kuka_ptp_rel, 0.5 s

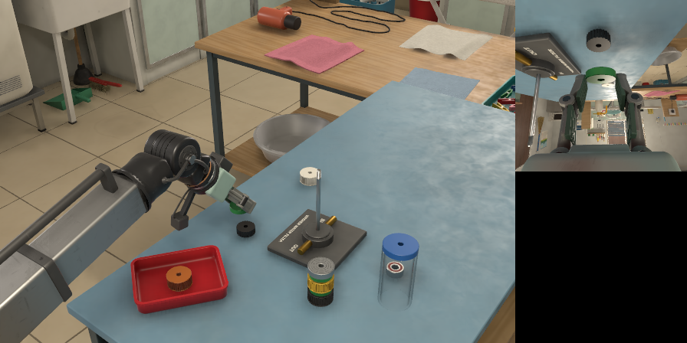R joints -3 101 153 153 -4 -61 7, 946 29 89, 64 -3 -77, 5 100 0, 38. Torso joints 449. Base. Camera 219 -646 788, 64 55 -54, 63 -77 -4

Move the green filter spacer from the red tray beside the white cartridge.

PTP_REL {A1 0.16, A2 -1.32, A3 57.2, A4 57.3, A5 0.06, A6 1.33, A7 -0.07}
GRIP(29.5)
